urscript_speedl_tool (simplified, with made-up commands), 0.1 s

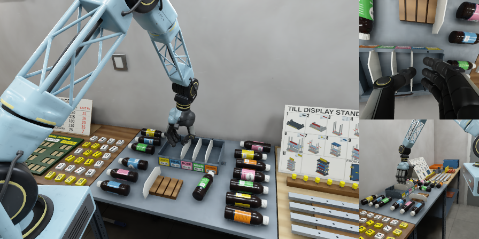R -36 584 899, -14 98 9, -94 -17 30, 13, tips 0 -19 175, 30 18 178, 0 17 178, -30 17 178. Base. Camera 717, -3 47 88, 100 6 0

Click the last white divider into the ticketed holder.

speedl(in_tool([0.247, 0.096, -0.021, 0.03, 0.06, 0.01]), a=5)
rq_move(232)
set_thumb([0.000, 0.000, 0.000])
set_index([0.000, 0.000, 0.000])
set_middle([0.000, 0.000, 0.000])
set_ring([0.000, 0.000, 0.000])
set_base([0.000, 0.000, 0.00])
